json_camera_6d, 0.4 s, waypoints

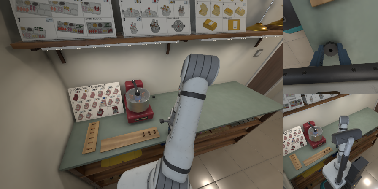R 226 298 768, 0 78 63, -8 -63 77, 31. Base. Camera 731, 0 -78 -63
{"arm": {"position": [0.226, 0.298, 0.768], "rotation": [-0.997, 0.050, -0.060, -0.078, -0.628, 0.774], "gripper": 0.031}, "base": [0.000, 0.000, 0.000]}

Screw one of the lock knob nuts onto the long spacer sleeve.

{"arm": {"position": [0.187, 0.174, 0.711], "rotation": [-0.897, 0.280, -0.342, -0.442, -0.561, 0.699], "gripper": 0.019}, "base": [0.000, 0.000, 0.000]}
